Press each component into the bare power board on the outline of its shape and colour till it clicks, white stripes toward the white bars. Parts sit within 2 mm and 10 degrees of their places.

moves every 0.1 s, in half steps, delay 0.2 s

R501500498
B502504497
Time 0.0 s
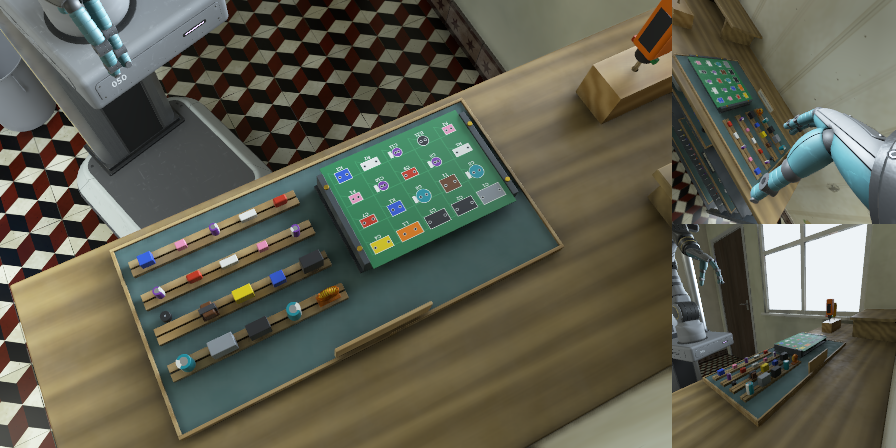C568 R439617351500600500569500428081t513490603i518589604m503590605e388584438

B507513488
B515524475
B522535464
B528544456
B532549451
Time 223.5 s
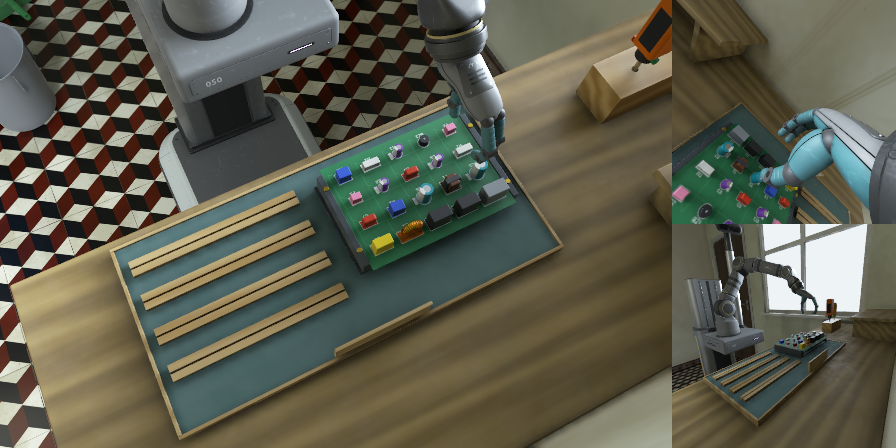C568 R542653345500600500545500411049t513508604i520570605m505570605e480589427

hold
hold
hold
hold
hold
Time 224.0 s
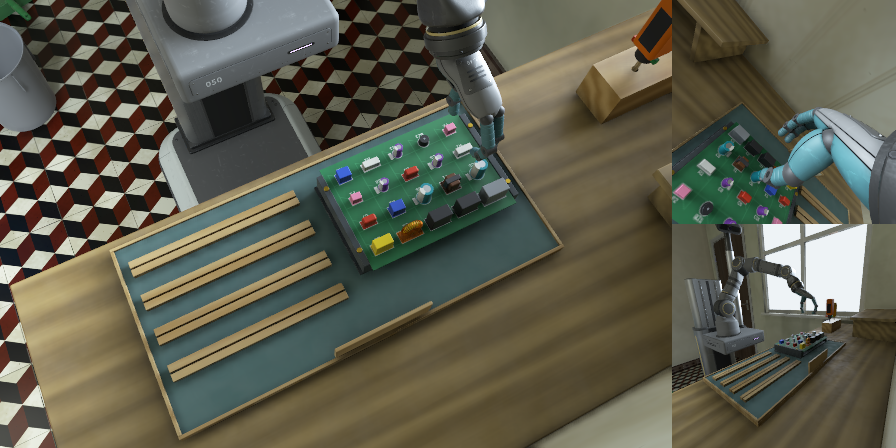C568 R542653346500600500545500411049t513508604i520570605m505570605e480588428

hold
hold
hold
hold
hold
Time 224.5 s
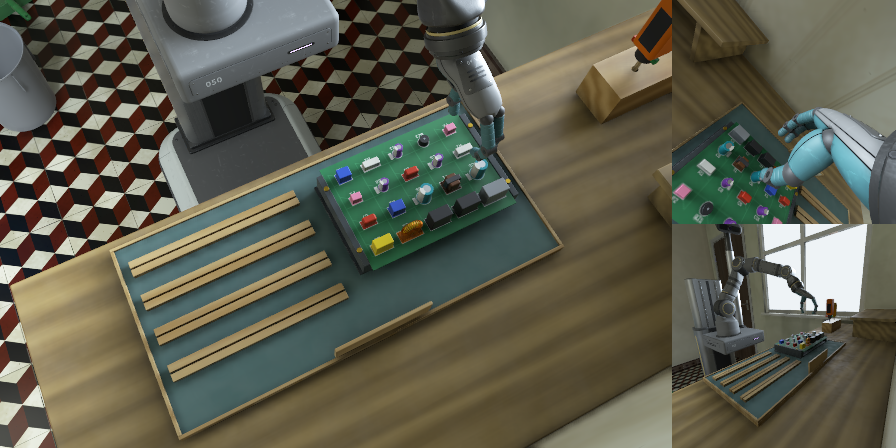C568 R542653346500600500545500411049t513508604i520570605m505570605e480588428

done
